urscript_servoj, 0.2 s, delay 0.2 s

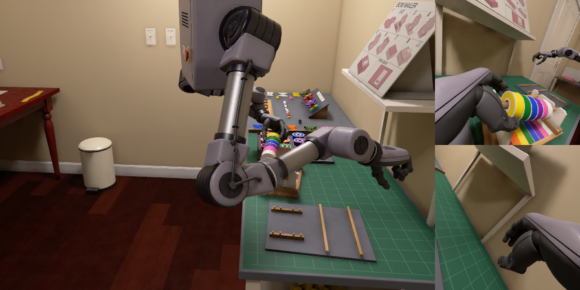R joints -27 27 134 13 -42 6, 410 -310 217, 42 0 -91, 88 25 41, 30, tips 15 24 124, 22 69 125, 5 69 126, -11 40 66, -27 38 59. L joints -18 45 99 120 -67 -40, 299 261 130, -31 -77 -56, -82 52 -26, 52, tips 14 -12 124, 23 -79 125, 5 -79 125, -12 -43 55, -28 -40 51. Torso joints 521. Base. Camera -234 -1056 670, 20 90 -38, 98 -22 0
servoj([-0.4734, 0.4774, 2.3409, 0.2259, -0.7387, 0.1092]) # right
rq_move(176) # right
set_thumb([0.015, 0.024, 0.124]) # right
set_index([0.022, 0.069, 0.125]) # right
set_middle([0.005, 0.069, 0.126]) # right
set_ring([-0.011, 0.040, 0.066]) # right
set_little([-0.027, 0.038, 0.059]) # right
servoj([-0.3133, 0.7877, 1.7266, 2.0913, -1.1654, -0.6972]) # left
rq_move(118) # left
set_thumb([0.014, -0.012, 0.124]) # left
set_index([0.023, -0.079, 0.125]) # left
set_middle([0.005, -0.079, 0.125]) # left
set_ring([-0.012, -0.043, 0.055]) # left
set_little([-0.028, -0.040, 0.051]) # left
set_torso([0.521])
set_base([0.000, 0.000, 0.0000])

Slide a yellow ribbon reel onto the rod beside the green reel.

set_thumb([0.015, 0.024, 0.125]) # right
set_index([0.023, 0.069, 0.125]) # right
set_ring([-0.012, 0.040, 0.065]) # right
servoj([-0.3118, 0.7846, 1.7233, 2.0891, -1.1679, -0.6985]) # left
rq_move(110) # left
set_thumb([0.015, -0.011, 0.124]) # left
set_index([0.023, -0.081, 0.125]) # left
set_middle([0.005, -0.081, 0.125]) # left
set_ring([-0.012, -0.042, 0.056]) # left
set_base([0.000, 0.000, -0.0001])
